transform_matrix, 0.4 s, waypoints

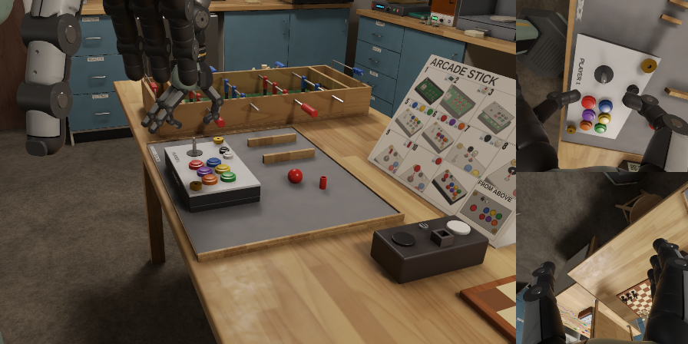R 493 -265 417, 0 0 -100, 0 100 0, 126, tips 0 -75 145, 23 74 147, 0 74 147, -23 74 147. L 281 417 129, -2 -2 -100, 70 71 -3, 52, tips 0 36 132, 23 -102 129, 0 -35 134, -23 -103 129. Base. Camera 655 -545 507, -20 88 -44, 97 23 2
right matrix: -1.000 0.000 -0.001 0.493 0.000 1.000 -0.001 -0.265 0.001 -0.001 -1.000 0.417; gripper: 0.126; thumb: 0.000 -0.075 0.145; index: 0.023 0.074 0.147; middle: 0.000 0.074 0.147; ring: -0.023 0.074 0.147
left matrix: -0.711 0.702 -0.021 0.281 0.703 0.711 -0.019 0.417 0.002 -0.028 -1.000 0.129; gripper: 0.052; thumb: 0.000 0.036 0.132; index: 0.023 -0.102 0.129; middle: 0.000 -0.035 0.134; ring: -0.023 -0.103 0.129
base: 0.000 0.000 0.000

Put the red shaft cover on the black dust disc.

left matrix: -0.712 0.702 -0.021 0.281 0.703 0.711 -0.019 0.417 0.002 -0.028 -1.000 0.128; gripper: 0.126; thumb: 0.000 0.076 0.145; index: 0.023 -0.102 0.130; middle: 0.000 -0.073 0.147
